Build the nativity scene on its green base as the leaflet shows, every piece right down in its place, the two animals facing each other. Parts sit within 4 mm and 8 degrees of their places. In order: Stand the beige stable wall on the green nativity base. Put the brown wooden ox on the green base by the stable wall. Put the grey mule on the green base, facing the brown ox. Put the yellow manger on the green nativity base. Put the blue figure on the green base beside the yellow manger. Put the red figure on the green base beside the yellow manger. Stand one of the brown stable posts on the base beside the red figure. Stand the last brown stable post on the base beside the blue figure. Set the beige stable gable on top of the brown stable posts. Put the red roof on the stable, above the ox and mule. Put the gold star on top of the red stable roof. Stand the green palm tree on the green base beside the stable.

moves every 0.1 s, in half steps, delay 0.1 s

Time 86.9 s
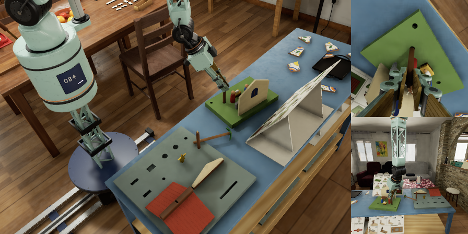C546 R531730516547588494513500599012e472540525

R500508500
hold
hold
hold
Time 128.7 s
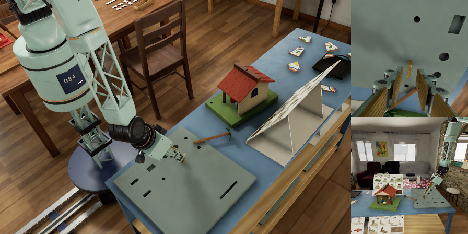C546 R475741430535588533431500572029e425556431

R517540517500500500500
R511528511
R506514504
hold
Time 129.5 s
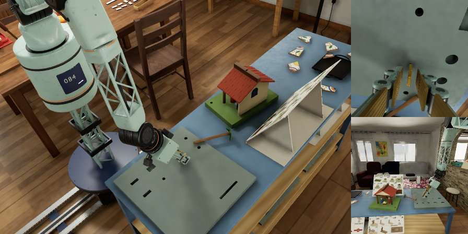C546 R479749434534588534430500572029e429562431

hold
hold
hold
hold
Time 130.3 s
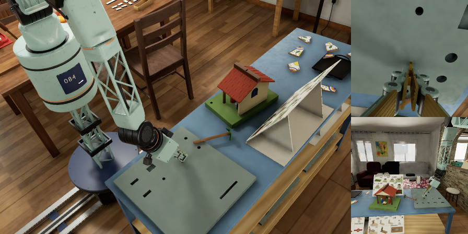C546 R479746434535588533431500572004e428559432

R500454500
R500464500
R502478500
R500490500
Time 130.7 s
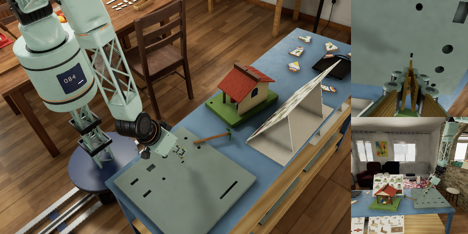C546 R479738434534588533431500572004e426552434

R500498500
R500500500
hold
R504492504
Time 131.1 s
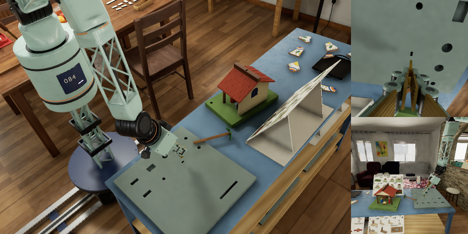C546 R479738434534588534430500572004e426552434

R511478513
R530464532
R555454557500502500500
R572450578500504502500
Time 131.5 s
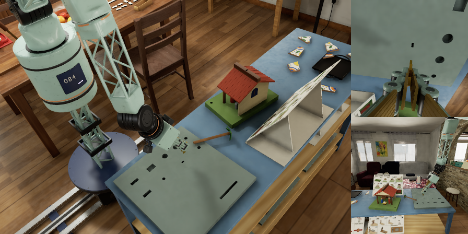C546 R485732440535588533431500572004e429546441

R581448589500504500500
R585446591502504498500
R587446591502504498500
R587448591502506498500
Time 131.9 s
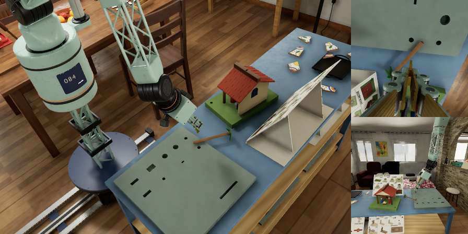C546 R504719461535588531434500575004e440536459

R587446591502506498500
R585448591502506498500
R587446591502506496500
R585446591502506496500
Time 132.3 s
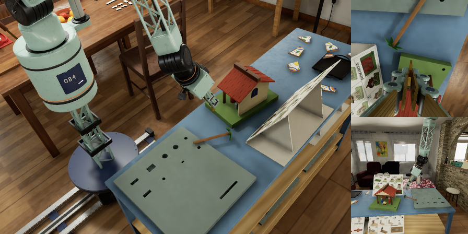C546 R519710477536588530437499578004e447528478

R587446591502506498500
R585446591502506498500
R587448591502506498500
R585446589502506496500
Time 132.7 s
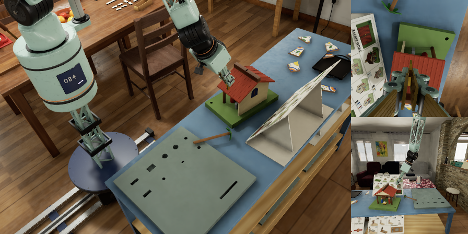C546 R537699496538588529441499581004e451522496

R583450589500504496500
R576462580500504496500
R566482568
R546504545
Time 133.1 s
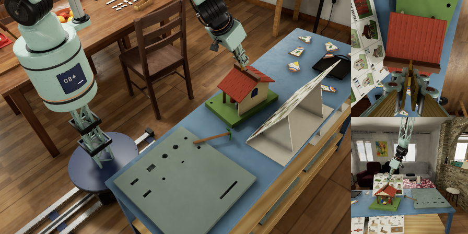C546 R553691513539588527443500582004e455520511

R523522519
R506522504
hold
R498504498
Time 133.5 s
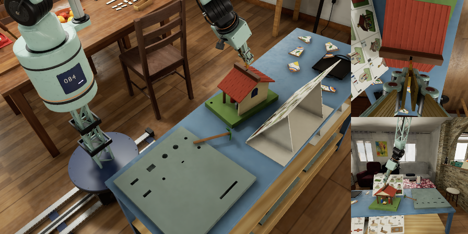C546 R556695516540587528443500582004e458524511

hold
hold
R500506500500502502500
R498510500
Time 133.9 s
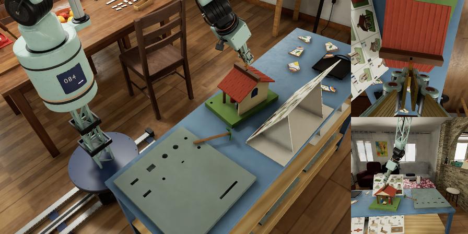C546 R556695516540588528444499583004e458524511

R500510500498502502500
R500508500
R500508500
R500510500
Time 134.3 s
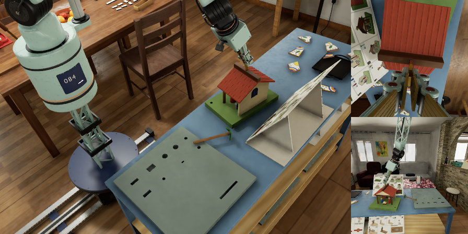C546 R556697516539588526444500583004e459525512

hold
hold
hold
R500506500
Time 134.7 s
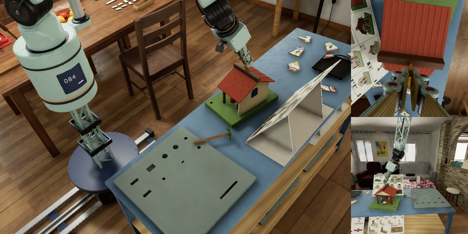C546 R556698516539588527444500583004e459525512

R500510500
R500514500
R500512500
R500508500
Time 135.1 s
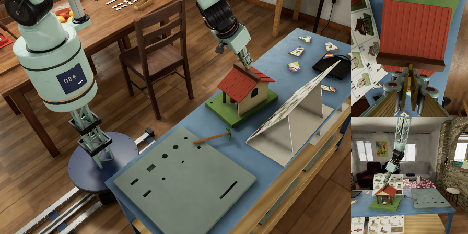C546 R556700516539588527444500583004e460527511

hold
hold
R500504500500500500528
hold
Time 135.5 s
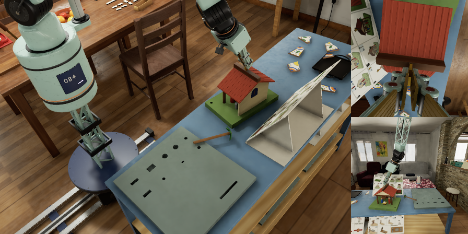C546 R556700516540588527444500583004e460527511

hold
hold
hold
hold
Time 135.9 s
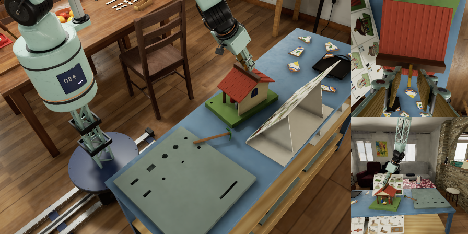C546 R556701516540588527444500583034e461527511

R496492498
R488476493500500502500
R479452485
R469434478
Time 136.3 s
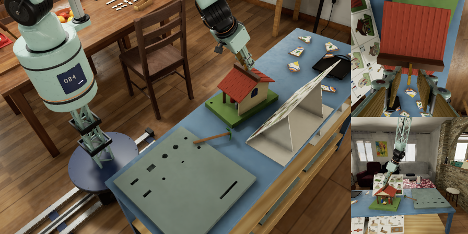C546 R553696514539588527445500583034e457523511

R460448466504500506500
R453492449511502519500
R452534437516502529500
R454552435514502537500
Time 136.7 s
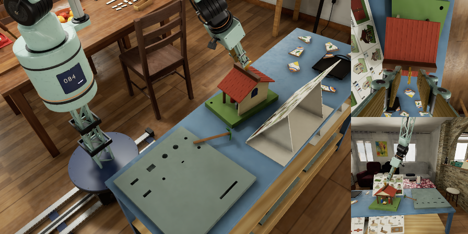C546 R545692505531590531446490584034e453521504

R455552441508502543500
R457554441503504546500
R456566435491508548500
R448572425479512549500
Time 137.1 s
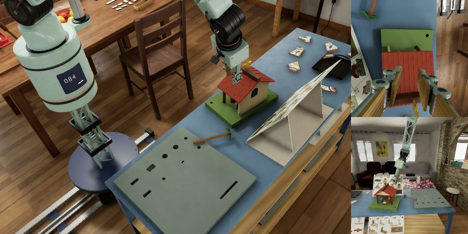C546 R535703493505594534455472585034e460534495

R443578419466516542500
R441584412456518530500
R441584412455518511500
R443580417462516498500
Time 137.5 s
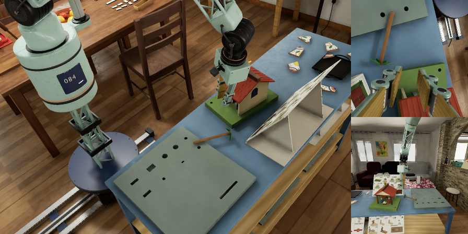C546 R524719476487598512471484595034e466544493

R450580425473514490500
R459574442480510491500
R474560462488506493500
R487546483
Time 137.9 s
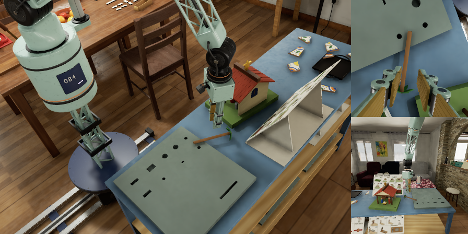C546 R515734463493600502479497598034e466548488

R494530494
hold
R500502500
hold
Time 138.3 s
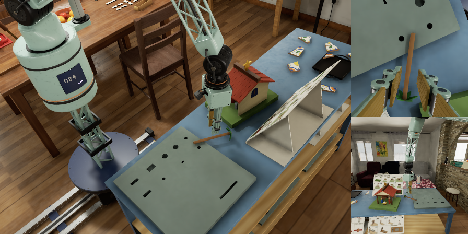C546 R514738463494600500479498598034e467551487

hold
R502520498498500498500
R502540498
R500556498
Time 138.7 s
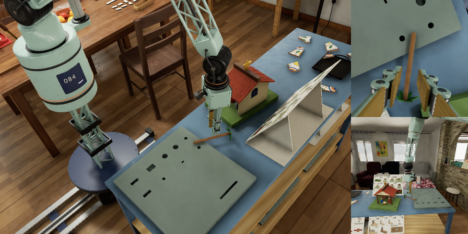C546 R515742462494600499479499598034e468554487

R500556498
R498544498
R498534500
R500516500
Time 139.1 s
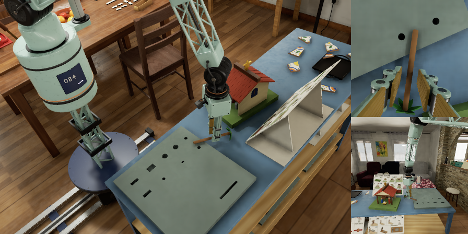C546 R514752462494600499479499598034e471561485

hold
hold
R498500500500500498500
hold
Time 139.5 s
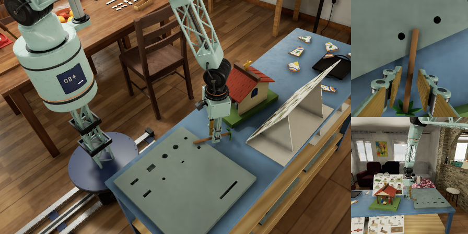C546 R514752462495600499479500598034e471562485

hold
R500500500500500500466
hold
hold
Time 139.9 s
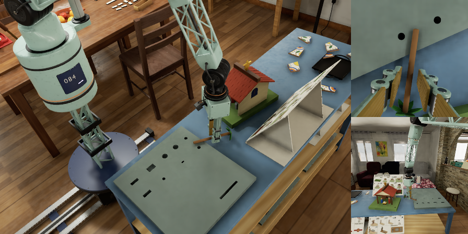C546 R514752462495600499479500598032e471561485

hold
hold
hold
R500498500
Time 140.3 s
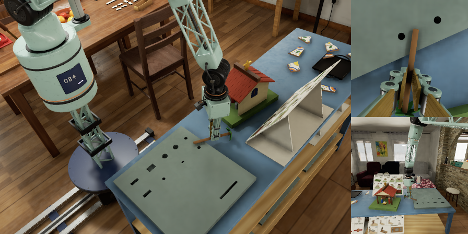C546 R514752462495600499479500598011e471561485

R500482500
R500466500
R500458500
R500466500
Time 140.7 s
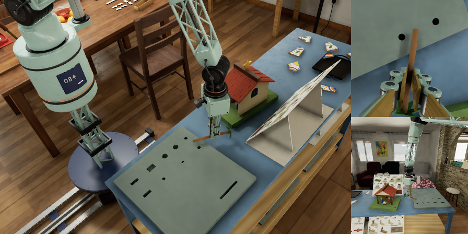C546 R514745462496600499479500598011e469557486

R500482500
hold
hold
hold
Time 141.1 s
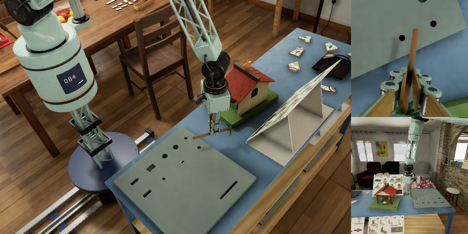C546 R514744462495600499479500598011e469555486

R498486506500490502500
R493474514500478506500
R489470525499460512500
R482476533499442520500
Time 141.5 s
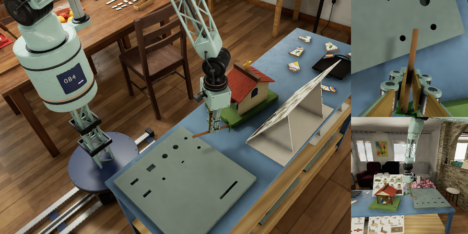C546 R513740465492600498464499593011e468552489

R482480535499430524500
R484480533499428524500
R484482529499428526500
R486486529499428526500
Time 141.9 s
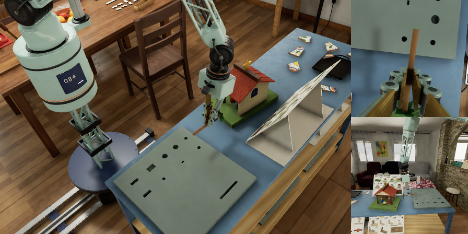C546 R509735472478597490420488559011e472551499

R488486529499428526500
R488486527498430528500
R489486525498430530500
R491488526500430530500
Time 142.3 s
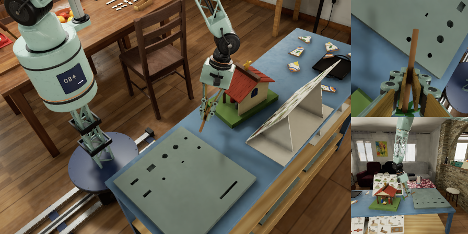C546 R507733477470593478405474519011e476551510

R490488527498430530500
R491490526498430530500
R492490528498430532500
R493490526498432534500
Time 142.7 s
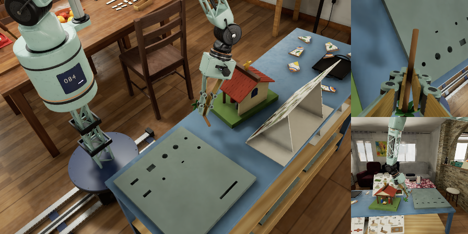C546 R505730483466586461418453467010e479553523

R493490526496432534500
R493490526494434536500
R494490528494434536500
R494490530492434538500
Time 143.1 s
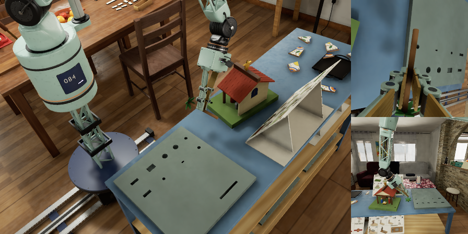C546 R504728487469578445450438440010e482555537

R494490528492434538500
R494490528490436539500
R496490528488438541500
R498490530486438541500
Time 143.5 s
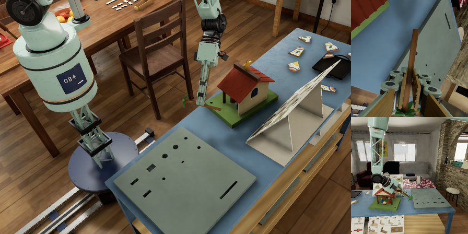C546 R503726494480565427507426433010e484558552

R498492532484440541500
R500494532482442541500
R500494532480442543500
R502492532477444545500
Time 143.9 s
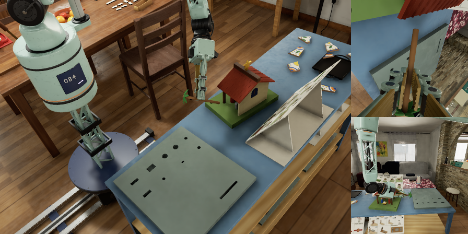C546 R503724499494554416549428451010e485563568

R504494532475444545500
R508496533472446542500
R510498535468446542500
R516498535466446542500
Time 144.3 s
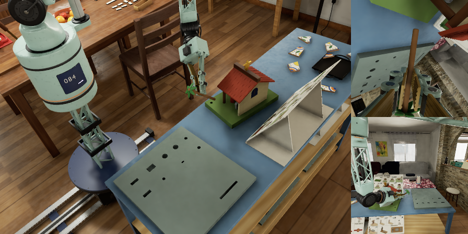C546 R504723506515539409582444490010e486573582

R518502535462448540500
R522504535460450540500
R526508542456452538500
R526512544454454535500
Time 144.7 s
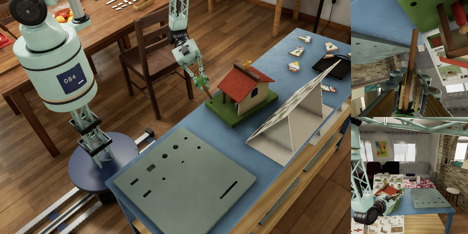C546 R509724514538522410591474532010e487587593

R526520542456460530500
R524528537463468522500
R517534525477480511500
R505534510
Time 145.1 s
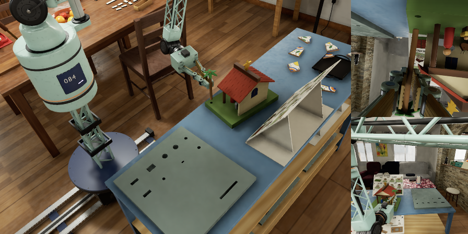C546 R514730522555508417583500555010e488606599

R502522498
hold
hold
hold
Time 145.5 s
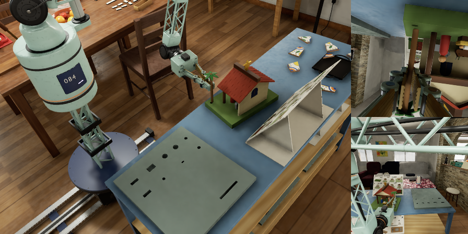C546 R514732522556508417583500556010e489609599

R494500500
R490502499
hold
R498502498
